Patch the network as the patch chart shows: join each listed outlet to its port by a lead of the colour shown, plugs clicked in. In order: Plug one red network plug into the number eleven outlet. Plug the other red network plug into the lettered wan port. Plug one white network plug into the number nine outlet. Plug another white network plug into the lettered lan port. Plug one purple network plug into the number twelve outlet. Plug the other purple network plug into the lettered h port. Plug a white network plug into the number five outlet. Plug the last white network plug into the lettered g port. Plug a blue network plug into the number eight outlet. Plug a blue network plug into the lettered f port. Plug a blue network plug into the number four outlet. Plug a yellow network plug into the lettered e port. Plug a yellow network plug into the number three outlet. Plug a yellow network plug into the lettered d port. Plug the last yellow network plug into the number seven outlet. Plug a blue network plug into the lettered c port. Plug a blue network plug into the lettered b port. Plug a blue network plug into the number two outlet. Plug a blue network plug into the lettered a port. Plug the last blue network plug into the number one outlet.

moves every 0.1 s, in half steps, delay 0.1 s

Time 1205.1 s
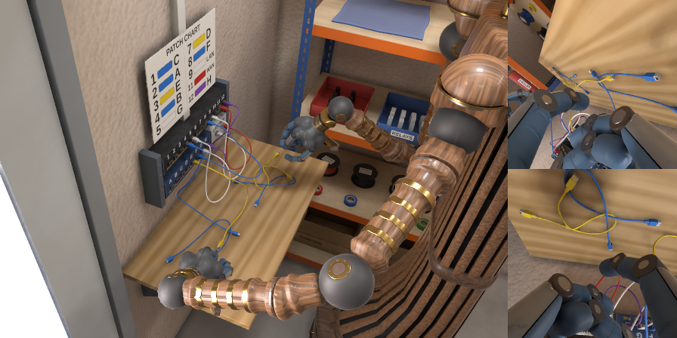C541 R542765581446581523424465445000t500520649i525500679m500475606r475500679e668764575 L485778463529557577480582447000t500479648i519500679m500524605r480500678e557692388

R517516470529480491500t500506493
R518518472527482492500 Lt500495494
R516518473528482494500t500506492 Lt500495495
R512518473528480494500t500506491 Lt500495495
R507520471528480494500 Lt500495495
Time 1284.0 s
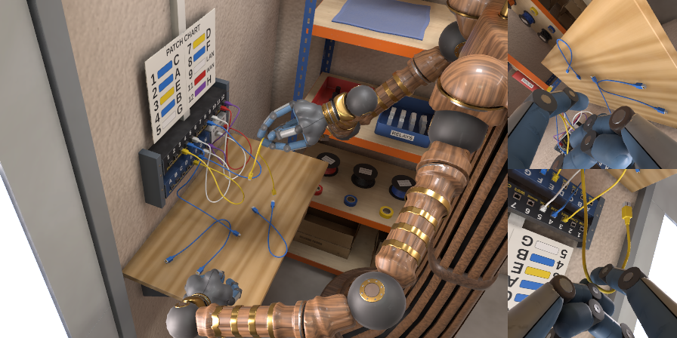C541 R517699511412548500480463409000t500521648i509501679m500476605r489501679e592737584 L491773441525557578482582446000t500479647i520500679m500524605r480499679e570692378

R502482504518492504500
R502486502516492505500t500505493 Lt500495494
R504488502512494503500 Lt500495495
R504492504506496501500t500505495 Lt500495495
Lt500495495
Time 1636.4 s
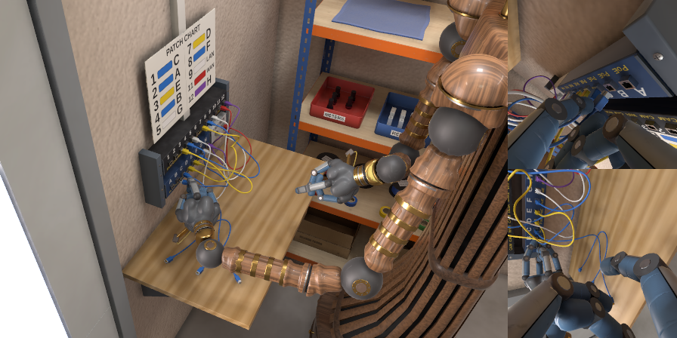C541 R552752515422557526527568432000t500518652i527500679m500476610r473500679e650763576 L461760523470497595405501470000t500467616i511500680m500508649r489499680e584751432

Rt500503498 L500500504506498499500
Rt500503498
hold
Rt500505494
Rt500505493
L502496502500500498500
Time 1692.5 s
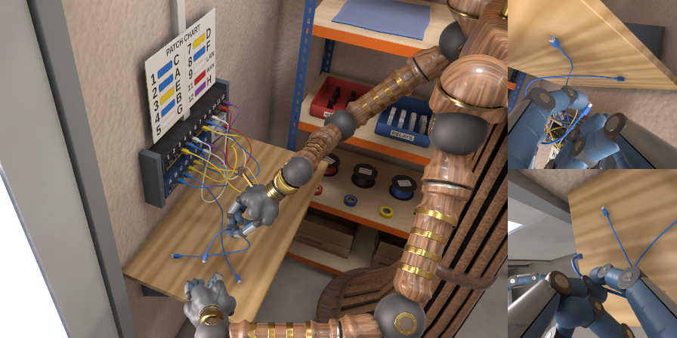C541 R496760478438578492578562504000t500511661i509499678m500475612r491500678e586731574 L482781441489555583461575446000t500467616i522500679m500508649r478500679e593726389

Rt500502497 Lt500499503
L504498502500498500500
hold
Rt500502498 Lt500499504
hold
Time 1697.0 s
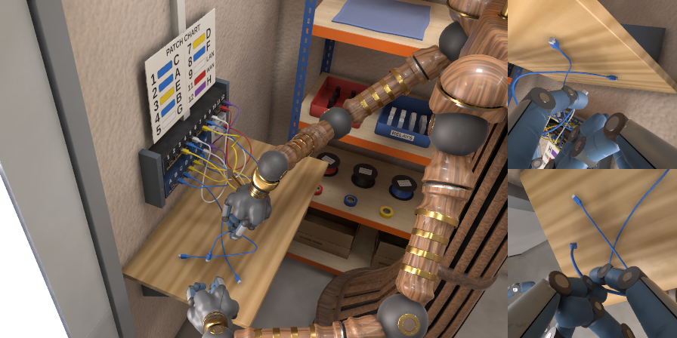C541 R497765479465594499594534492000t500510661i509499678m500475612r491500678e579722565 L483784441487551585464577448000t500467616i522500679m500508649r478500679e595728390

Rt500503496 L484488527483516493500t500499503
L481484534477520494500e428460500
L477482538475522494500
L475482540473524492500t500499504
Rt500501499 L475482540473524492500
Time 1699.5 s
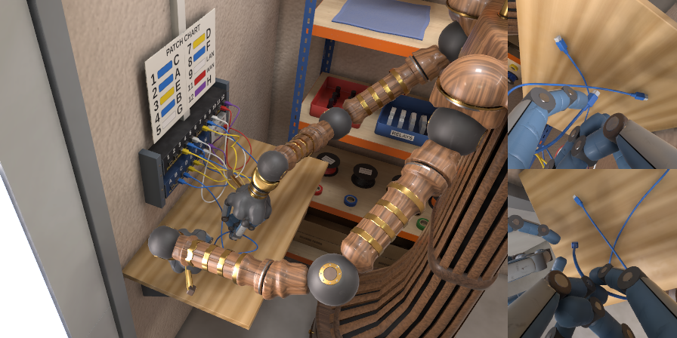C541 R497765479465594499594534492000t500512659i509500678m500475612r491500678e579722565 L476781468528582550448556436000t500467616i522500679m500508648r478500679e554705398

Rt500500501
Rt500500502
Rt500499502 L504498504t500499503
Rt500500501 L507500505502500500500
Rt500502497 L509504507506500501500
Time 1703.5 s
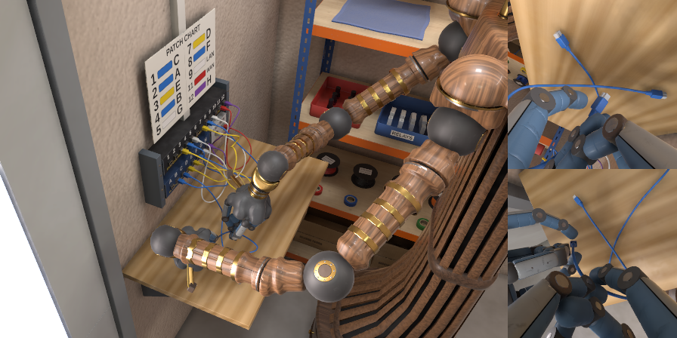C541 R497765479465594499594534492000t500511660i509500678m500475613r491500678e579722565 L480785475534580550442559444000t500467617i522500679m500508649r478500679e552707402

L502498502496510498500
L502498502498506500500t500499504
Rt500501500 L502496502498502500500
Lt500499505
Rt500500501 Lt500499506
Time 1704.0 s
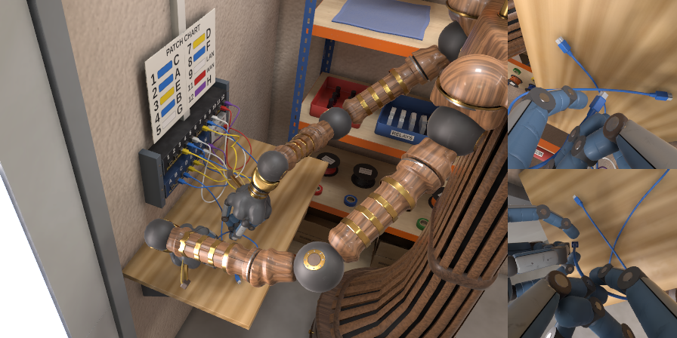C541 R497765479465594499594534492000t500512659i509500678m500475613r491500678e579722565 L479785475539581544439559447000t500467616i522500679m500508648r478500679e547704406

hold
Rt500500502 Li492500499r508500499
Rt500499502 Lt500499503
Rt500500501 Li492500499r508500499
Rt500502497 Li492500499r508500499
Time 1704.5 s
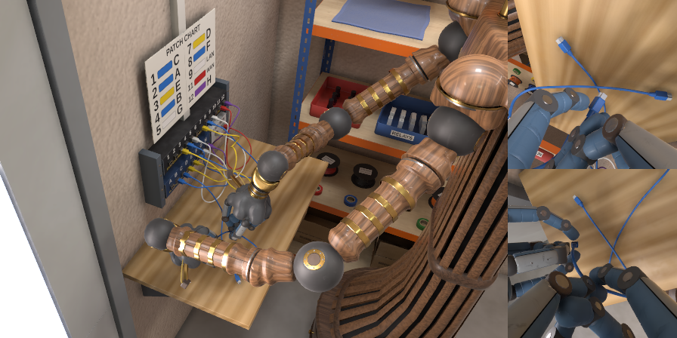C541 R497765479465594499594534492000t500510662i509499678m500475613r491500678e579722565 L479785475539581544439558447000t500467617i517500679m500508649r483500679e547704406

Lt500499504i492500499r508500499
Rt500502497 Li492499499
Lt500499505r508499498
Li490499496r511499495
Lt500499506i486499493r514499493
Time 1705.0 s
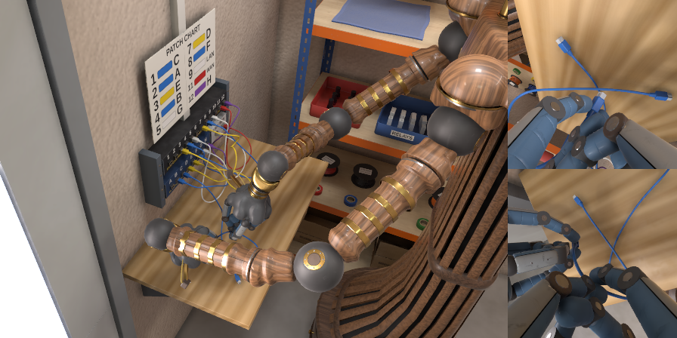C541 R497765479465594499594534492000t500511660i509500678m500475613r491500678e579722565 L479785475539581544439558447000t500467616i513500681m500508648r486500681e547704406

Li484500492
Lt500499504
Rt500501500
hold
Rt500500501 Li503501500r496501500
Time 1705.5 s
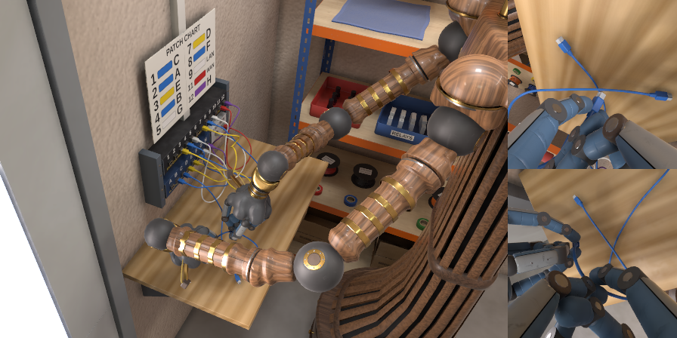C541 R497765479465594499594534492000t500512660i509500678m500475613r491500678e579722565 L479785475539581544439558447000t500467616i512499681m500508649r486499681e547704406

Rt500500501 Li508502501r492501501
Lt500499505i508503501r492502501
Rt500499502 Lt500499506i508502501r492501501
Rt500500501 Li504500500r498500499
Rt500502498 Li499498498r503499497
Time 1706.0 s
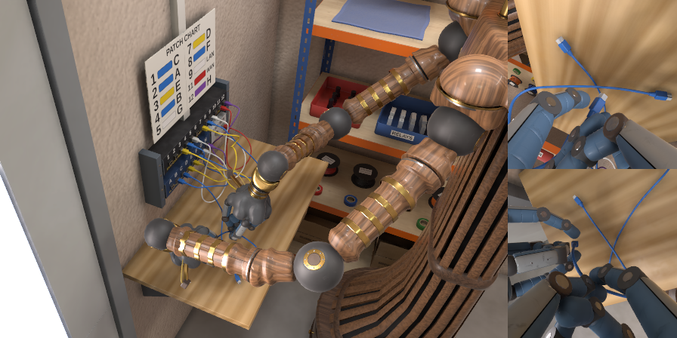C541 R497765479465594499594534492000t500510662i509499678m500475613r491500678e579722565 L479785475539581544439558447000t500467616i520502682m500508649r478501682e547704406

Rt500502497 Lt500499503i497498497r505499497
Rt500502497 Li497499498
hold
Rt500502498 Lt500499504
hold
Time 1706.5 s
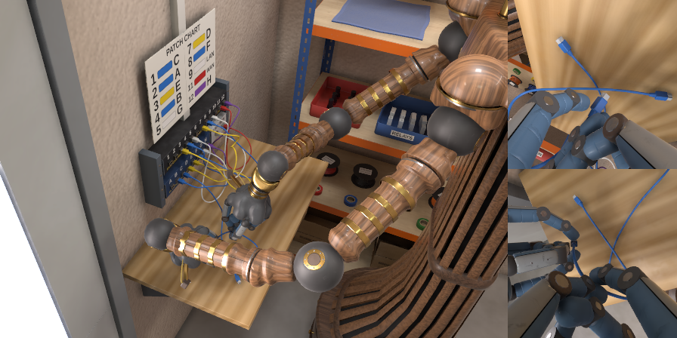C541 R497765479465594499594534492000t500511660i509500678m500475613r491500678e579722565 L479785475539581544439558447000t500467616i518500679m500508649r482500679e547704406

Rt500501499 Lt500499505
Lt500499506
Rt500501500
hold
Rt500500501 Lt500499503
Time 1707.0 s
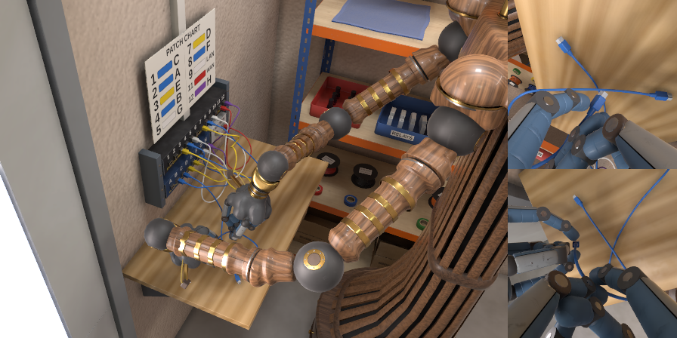C541 R497765479465594499594534492000t500512659i509500678m500475613r491500678e579722565 L479785475539581544439558447000t500467617i518500679m500508649r482500679e547704406

Rt500500501
Rt500499502
Rt500499502 L504496502t500499504
Rt500500501 L504494502
Rt500502498 L504492502t500499505
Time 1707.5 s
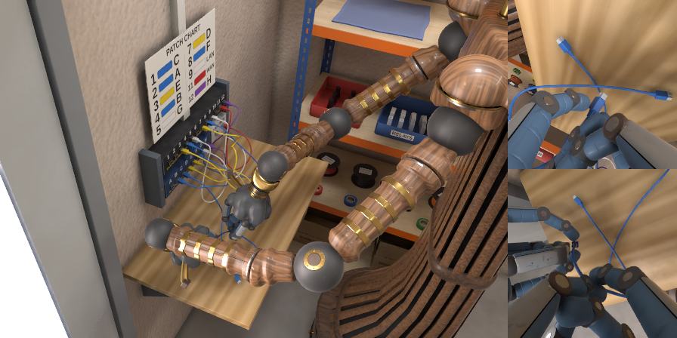C541 R497765479465594499594534492000t500510662i509499678m500475613r491500678e579722565 L479785475539581544439558447000t500467616i518500679m500508649r482500679e547704406

Rt500502497 Lt500499506
Rt500502497
L504496502
Rt500502498 Lt500499503
hold
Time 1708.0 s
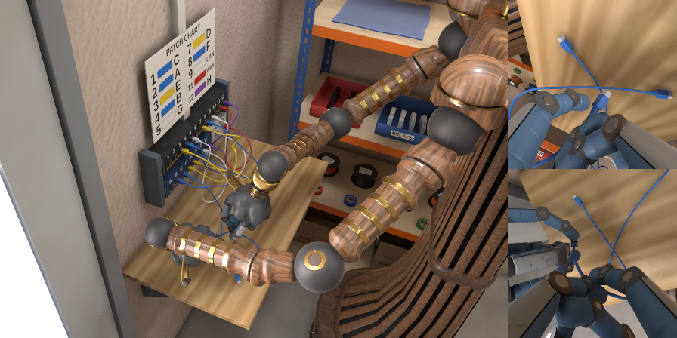C541 R497765479465594499594534492000t500511659i509500678m500475613r491500678e579722565 L480784475539581544439558447000t500467617i518500679m500508649r482500679e547704405

Rt500501499
Lt500499504
Rt500501500
Lt500499505
Rt500500501 Lt500499506i492500499r508500499
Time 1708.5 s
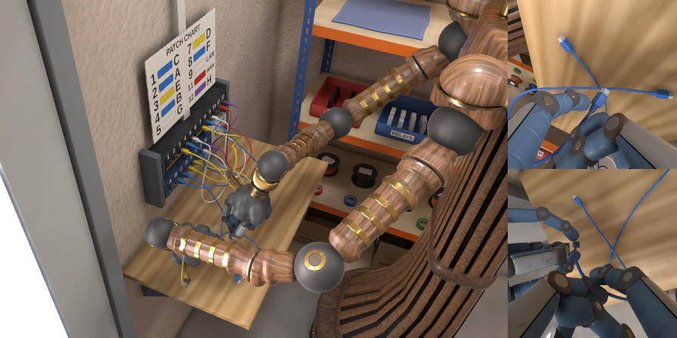C541 R497765479465594499594534492000t500512659i509500678m500475613r491500678e579722565 L480784475539581544439558447000t500467616i518500679m500508648r482500679e547704405

Rt500500501
Rt500499502 Li492500499r508500499
Rt500499502 Lt500499503i494500498r506500498
Li493500497r507500497
Rt500502498 Li490500495r510500495
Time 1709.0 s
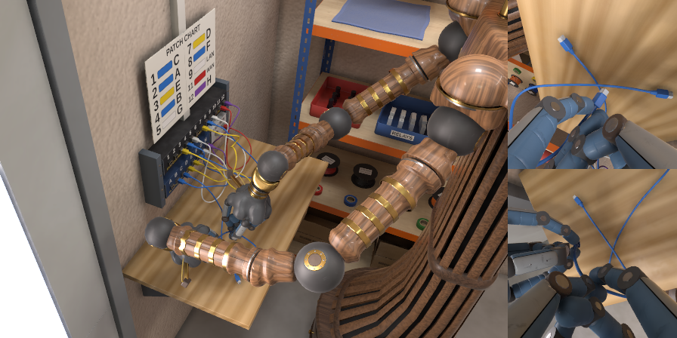C541 R497765479465594499594534492000t500510662i509499678m500475613r491500678e579722565 L480784475539581544439558447000t500467616i511500679m500508649r489500679e547704405

Rt500502497 Lt500499504i487500494r512500495
Li486500492r512500494
Lt500499506i484500491r514500493
Rt500502498 Lr515500491
hold
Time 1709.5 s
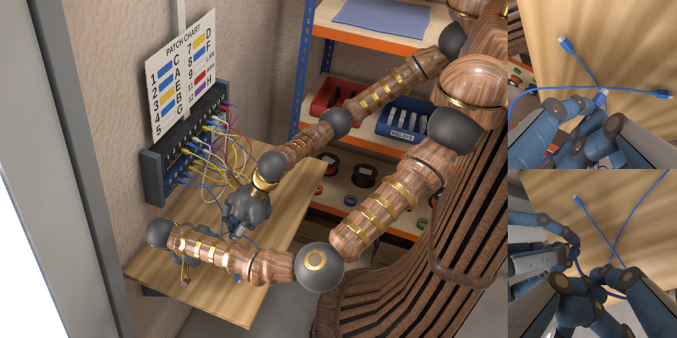C541 R497765479465594499594534492000t500511659i509500678m500475613r491500678e579722565 L480784475539581544439558447000t500467616i510500679m500508649r490500679e547704405

Rt500501499
Rt500501500
Lt500499503i508500501r492500501
hold
Rt500500501
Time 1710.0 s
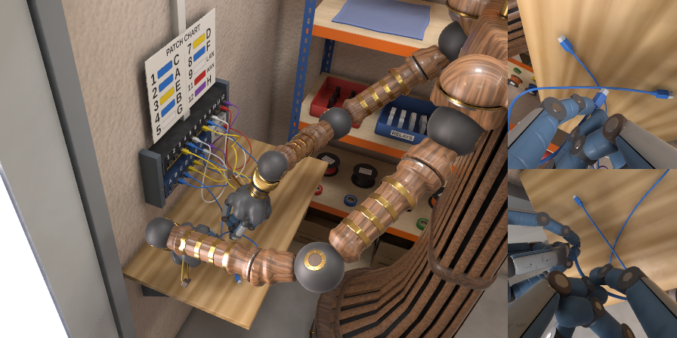C541 R497765479465594499594534492000t500512659i509500678m500475613r491500678e579722565 L480784475539581544439558447000t500467616i510500679m500508649r489500679e547704405

Lt500499504i506500500r494500500
Rt500499502 Lt500499505i501500499r499500499
Rt500499502
Rt500500501 Lt500499506
Rt500502497
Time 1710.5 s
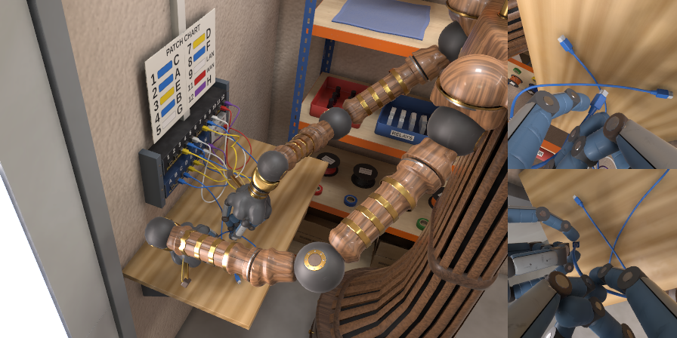C541 R497765479465594499594534492000t500510661i509499678m500475613r491500678e579722565 L480784475539581544439558447000t500467616i518500679m500508648r482500679e547704405

Lt500499503
hold
Rt500502498
Lt500499504
hold
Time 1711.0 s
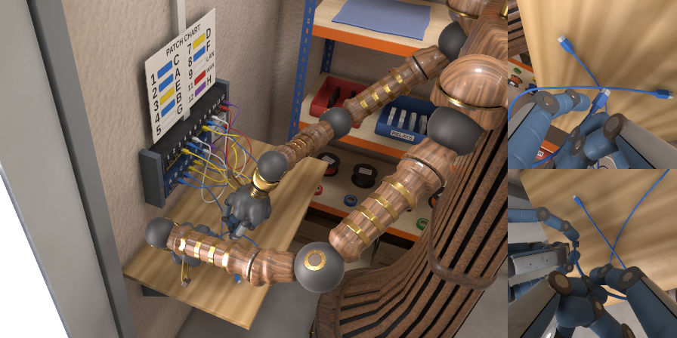C541 R497765479465594499594534492000t500512659i509500678m500475613r491500678e579722565 L480784475539581544439558447000t500467616i518500679m500508648r482500679e547704405

Lt500499505
Rt500501500 Lt500499506
hold
hold
Rt500500501 L502498502t500499503
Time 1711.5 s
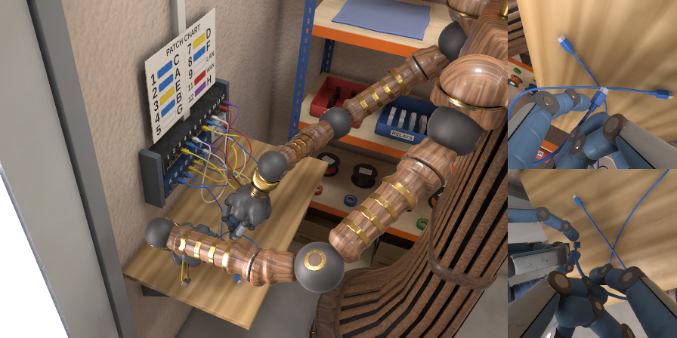C541 R497765479465594499594534492000t500512659i509500678m500475613r491500678e579722565 L480784475539581544439558447000t500467617i518500679m500508649r482500679e547704405

hold
Rt500499502 L502500502
Rt500499502 Lt500499504
L504500502
Rt500502497 Lt500499505
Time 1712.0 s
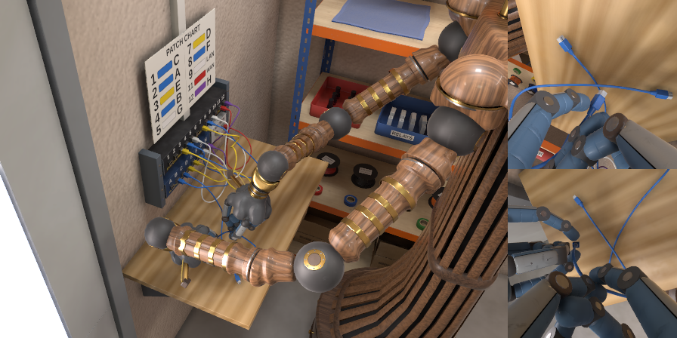C541 R497765479465594499594534492000t500510662i509499678m500475613r491500678e579722565 L480785475539581544439558447000t500467616i518500679m500508648r482500679e547704406

Lt500499506
hold
Rt500502498
Lt500499503
hold
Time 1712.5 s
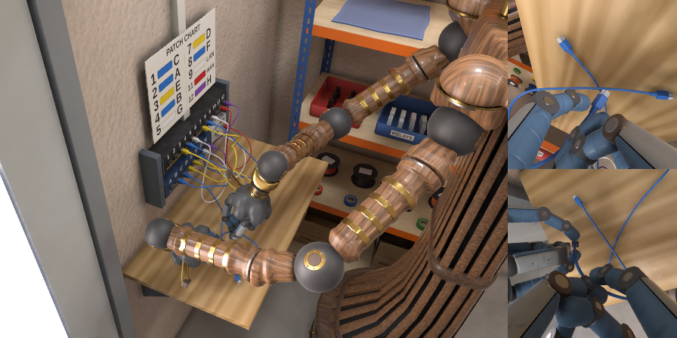C541 R497765479465594499594534492000t500511659i509500678m500475613r491500678e579722565 L480785475539581544439558447000t500467617i518500679m500508649r482500679e547704406

hold
Rt500501500 Lt500499504
hold
Lt500499505
Rt500500501 Lt500499506
